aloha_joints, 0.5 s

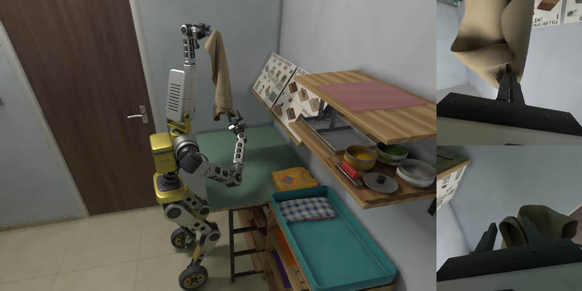R joints 46 -3 -51 86 127 -23 -109, 438 222 1108, 9 92 39, -85 28 -45, 54. L joints 144 28 -31 39 94 -98 -15, 341 225 1611, 59 -80 -9, 80 57 17, 4. Torso joints 365. Base. Camera -101 -1217 1826, 24 81 -53, 95 -31 -5
[2.520, 0.495, -0.532, 0.688, 1.634, -1.702, -0.258, 0.03, 0.803, -0.046, -0.893, 1.494, 2.213, -0.401, -1.907, 0.49, 0.365, 0.000, 0.000, 0.000]

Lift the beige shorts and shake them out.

[2.519, 0.496, -0.531, 0.690, 1.636, -1.700, -0.258, 0.00, 0.805, -0.063, -0.889, 1.473, 2.211, -0.407, -1.914, 0.37, 0.365, 0.000, 0.000, 0.000]
